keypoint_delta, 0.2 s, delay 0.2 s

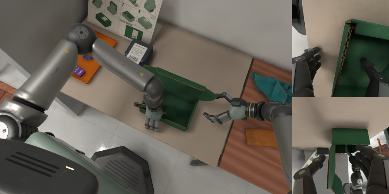R 310 811 270, -73 62 29, -33 6 -94, 79, tips 0 -49 145, 23 48 146, 0 48 147, -23 47 147. L 71 922 251, 12 99 -6, 33 1 94, 105, tips 0 63 144, 23 -61 147, 0 -60 147, -23 -60 147. Base. Camera 942, 2 93 36, 100 -2 0

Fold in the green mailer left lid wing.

R450515455514491524488493517t500497500i500504500m500503500r500503500 L501512504488507472497492501t500491503i500501500m500500500r500500500 B500500500
